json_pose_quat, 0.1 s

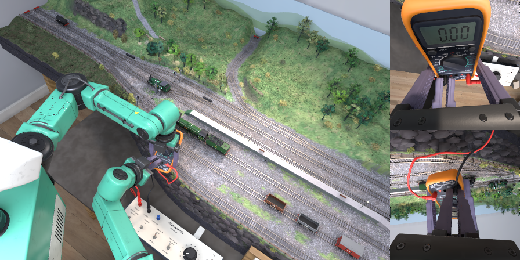R 379 274 127, 51 63 -59, -67 72 19, 8. L 408 285 106, 0 0 -100, 86 -51 0, 69. Camera 339 -249 936, 18 61 -77, 98 -18 9
{"right": {"position": [0.379, 0.274, 0.127], "rotation": [0.386, -0.286, 0.843, 0.242], "gripper": 0.008}, "left": {"position": [0.408, 0.285, 0.106], "rotation": [0.000, 0.868, 0.497, -0.002], "gripper": 0.069}}

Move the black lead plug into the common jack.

{"right": {"position": [0.375, 0.270, 0.137], "rotation": [0.388, -0.288, 0.841, 0.243], "gripper": 0.000}, "left": {"position": [0.408, 0.286, 0.106], "rotation": [0.000, 0.867, 0.498, 0.000], "gripper": 0.060}}
